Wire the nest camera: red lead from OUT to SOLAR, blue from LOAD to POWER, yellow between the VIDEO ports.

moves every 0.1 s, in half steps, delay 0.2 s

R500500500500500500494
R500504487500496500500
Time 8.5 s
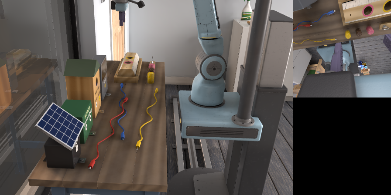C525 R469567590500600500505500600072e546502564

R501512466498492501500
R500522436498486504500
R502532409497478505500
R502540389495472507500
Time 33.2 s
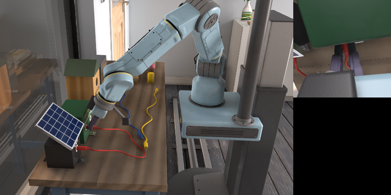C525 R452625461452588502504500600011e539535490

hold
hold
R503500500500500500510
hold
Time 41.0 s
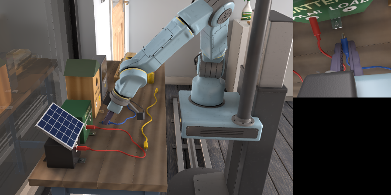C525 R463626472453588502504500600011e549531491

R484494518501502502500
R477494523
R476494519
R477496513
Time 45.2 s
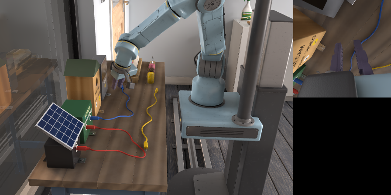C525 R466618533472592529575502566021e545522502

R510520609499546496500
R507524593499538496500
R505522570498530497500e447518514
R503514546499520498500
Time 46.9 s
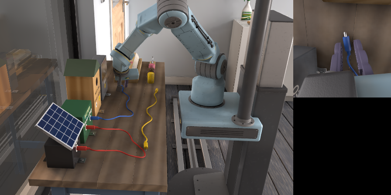C525 R468634570490588546598500521021e518536502

R500500500
hold
R500500500500500500479
hold
hold
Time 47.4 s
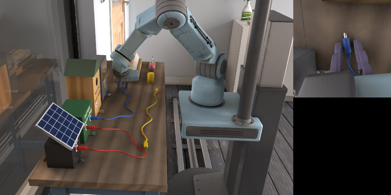C525 R468635570490588546598500521021e517536502

hold
hold
hold
hold
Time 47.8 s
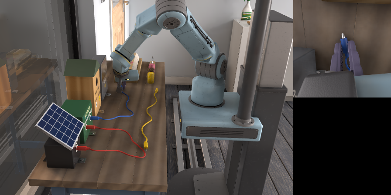C525 R468635570490588546598500521011e517536502

hold
R500480497500498500500
R504456489500494500500
R512440460500480500500
R517440431500464500500
R514456415500452500500
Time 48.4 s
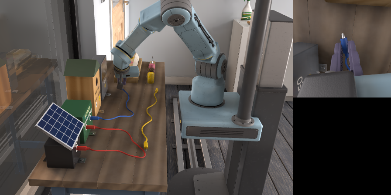C525 R468628568488588545597500525011e521534502

R504476415500444500500
R497490418500442500500
R496496417500442500500
R494500418500442500500
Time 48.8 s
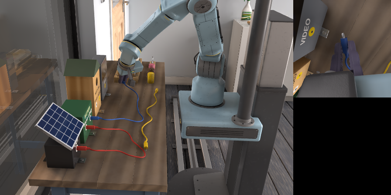C525 R470620550473588538581500559011e540524502

R494500418500442500500
R492502415498442501500
R489508412498442501500
R485516410498444501500
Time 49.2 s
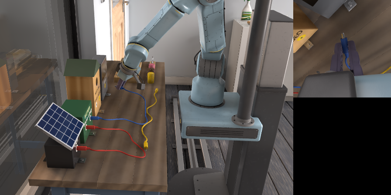C525 R469620532459588523548499588011e546517508

R483524411500450500500
R485524430500464500500
R489520450498478501500
R495510478498490501500
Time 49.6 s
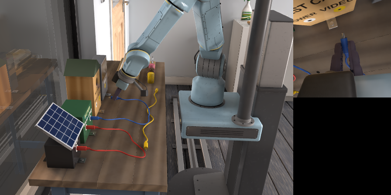C525 R466624513453588506511499599011e543515514

hold
R500500500
hold
R497500500
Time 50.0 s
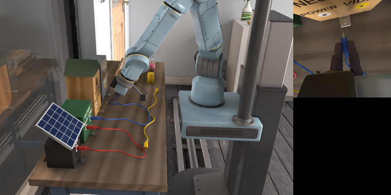C525 R465626509453588502504500600011e539516514

R489498489
R479496476
R475498474
R474498480
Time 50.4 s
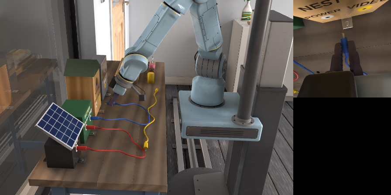C525 R463626507453588502504500600011e539517513

R476498489500502500500
R479498496
R484500500
R488500501
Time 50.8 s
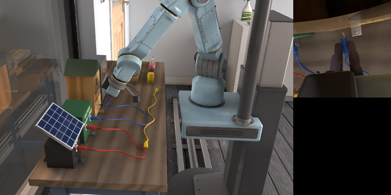C525 R458626503453588503505500600011e537519510

R490500500
R487500503
R486500501
R483500501500500503500
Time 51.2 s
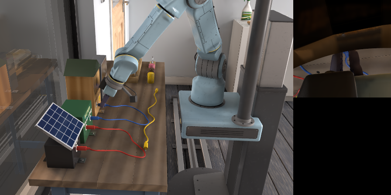C525 R455626503453588503505500600011e535520510

R481500502
R478500502
R484500502
hold
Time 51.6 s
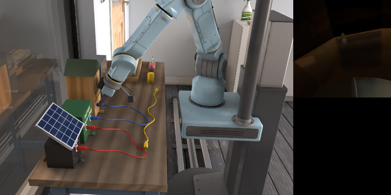C525 R454626503453588503505500600011e534521510

hold
R491500502
R496500501
R500500500
R503500500500500500500
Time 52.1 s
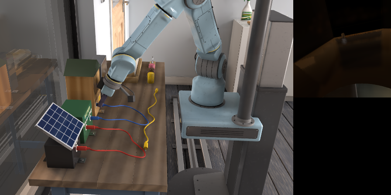C525 R454626503453588503505500600011e534521510

hold
hold
R503500500500500500510
hold
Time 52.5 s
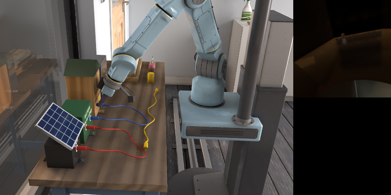C525 R454625503453588502505500600011e534520510

hold
hold
R501498502
R507488499
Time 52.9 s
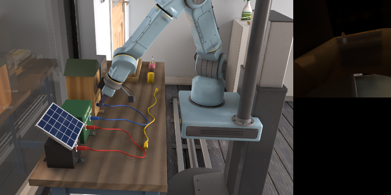C525 R454626503453588502505500600021e534520510

R520474497
R542460495
R560452496
R569452497
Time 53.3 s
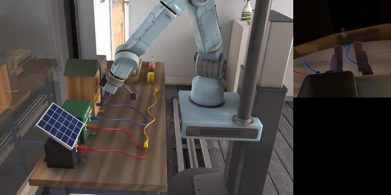C525 R457622503453588502505500600021e537519511

R564458498
R547470498
R532480498
R514490499
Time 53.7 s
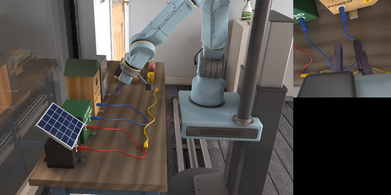C525 R471612502453588502505500600021e553512514

hold
hold
R500500500
hold
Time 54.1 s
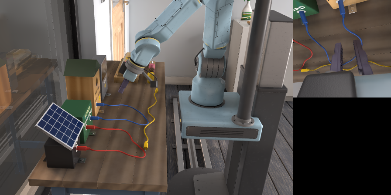C525 R474610502453588502505500600021e558511516

B500496500
B500484500
B500469500
R501500504499500498500 B500455500
B500449499
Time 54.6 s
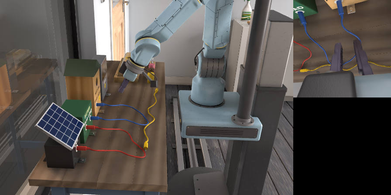C525 R474610504453588503505500600021e559511518

B500451499
B500460500
B500473500
B500488500
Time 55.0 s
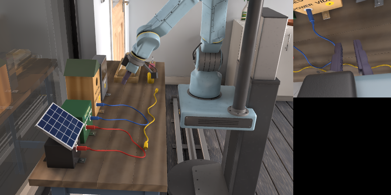C525 R475610525453588502505500600021e559511539

hold
hold
hold
hold
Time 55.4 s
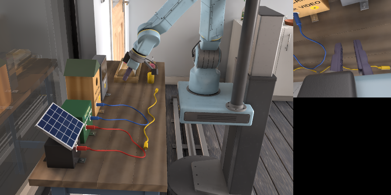C525 R475610532453588502505500600021e559511547

hold
R504502505500510500500
R510506510499522498500
R518510516498538497500
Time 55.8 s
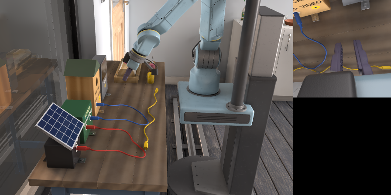C525 R475610532453588503506500600021e559511546

R523512525498550497500
R525512526496556498500
R527512527496558498500
R528514526496560495500
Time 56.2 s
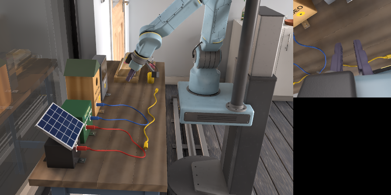C525 R479612536457589515536502593021e564515539

R528514526496560495500
R528514526498558497500
R530514525498558497500
R530514525496558495500
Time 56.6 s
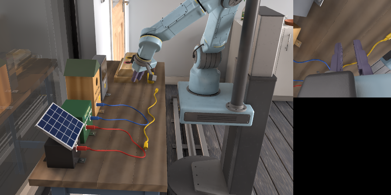C525 R485614542469591528573504569021e569522528

R528514526496556495500
R535516531496558495500
R542520533498558497500
R549524540498556497500
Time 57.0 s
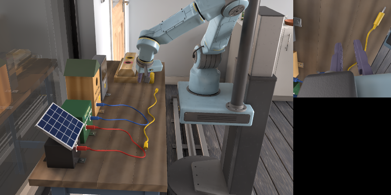C525 R492618548486592536595503531021e570529521

R552526543498550497500
R544522537498536497500
R534518527499524498500
R517508515499512498500
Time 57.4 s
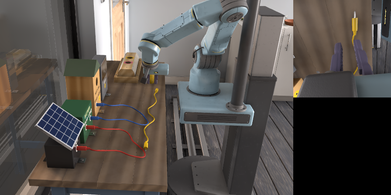C525 R503623556502593536600501492021e569533516

R507502505
R501500502500500500500
R500500500
R500502500
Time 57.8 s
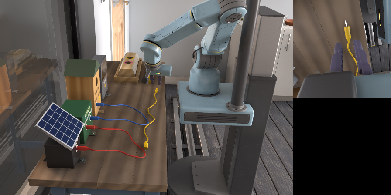C525 R506624559505593535599500484021e568533516

R501512504506502498500
R503524510513502497500
R506534513516502498500
R507538515516502498500
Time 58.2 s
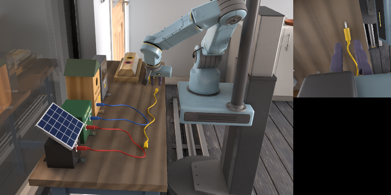C525 R506626560506592538599500483021e568535515

R504536512510502497500
R501524507
R501512504
R500504500
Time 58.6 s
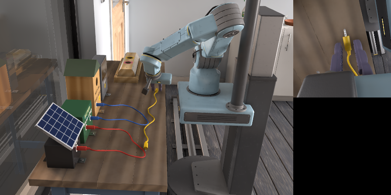C525 R507634563509588547598500482021e565544508

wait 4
R499500498
hold
hold
hold
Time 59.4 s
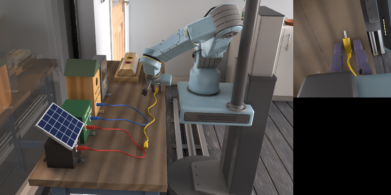C525 R507635563509588546598500482021e564545507

R502500499500500500479
hold
R500500500
hold
hold
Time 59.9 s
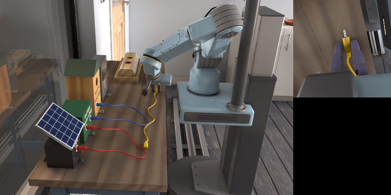C525 R507635562509588546598500482012e564545507

hold
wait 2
R497480500
R492458499500494500500
R468446498500478500500
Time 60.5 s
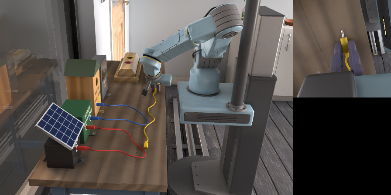C525 R507635563509588546598500482011e564545507

R442442495501460502500
R441456493501450502500
R452474494500446500500
R459486494500444500500
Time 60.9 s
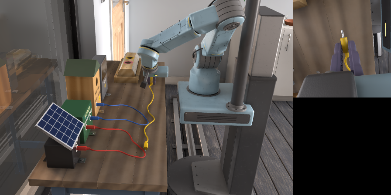C525 R500624562501588547600500498011e566538512

R466494496500444500500
R473498495501444502500
R475500494500444503500
R477500493498444501500
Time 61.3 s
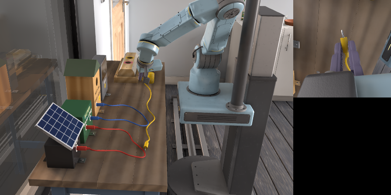C525 R491620561482588544592500539011e566529520

R475500494500444500500
R474500493500446500500
R474502493500446500500
R468504492498446501500
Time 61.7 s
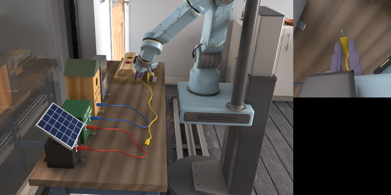C525 R485620559465588532568500574011e563520531

R463508491498448501500
R460510491500454500500
R460512491501464502500
R460514491501468502500
